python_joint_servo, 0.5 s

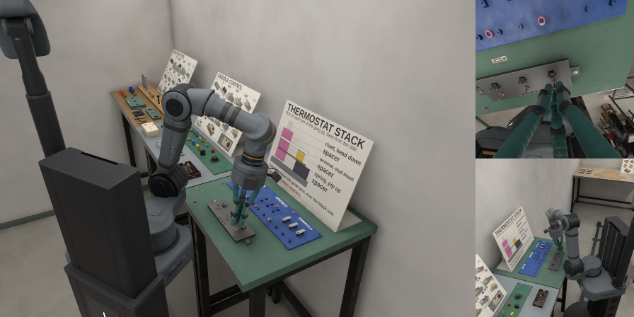R joints -19 97 8 105 -38 93 80, 209 -207 48, -21 13 -97, -6 -99 -12, 9. Torso joints 585. Base. Camera -506 -617 713, 76 43 -48, 49 -87 -1
arm.servo_j([-0.333, 1.695, 0.139, 1.828, -0.665, 1.616, 1.400])
arm.gripper.move(0.009)
torso.move(0.585)
base.move(0.000, 0.000, 0.000)

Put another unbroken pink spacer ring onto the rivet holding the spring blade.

arm.servo_j([-0.338, 1.707, 0.140, 1.845, -0.657, 1.593, 1.406])
arm.gripper.move(0.000)
